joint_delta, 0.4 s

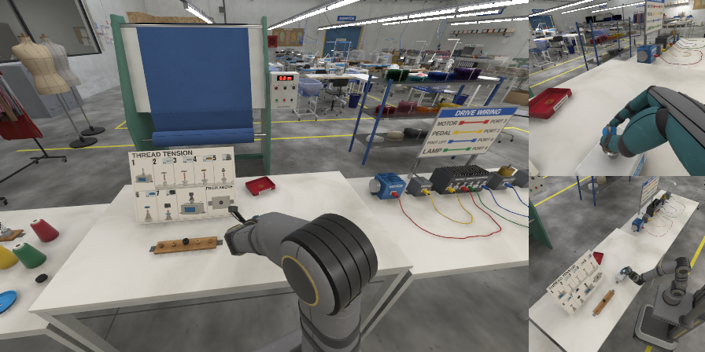R joints -2 6 11 132 89 -48 13, 497 -38 102, 77 0 -64, 0 -100 0, 6, tips 12 27 104, 13 53 105, 5 38 54. Torso joints 525. Base. Camera 22 126 636, 77 -30 -57, -37 -93 0

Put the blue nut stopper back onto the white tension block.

R500501500500499500501518t500485502i501516502m499506533 B500500500
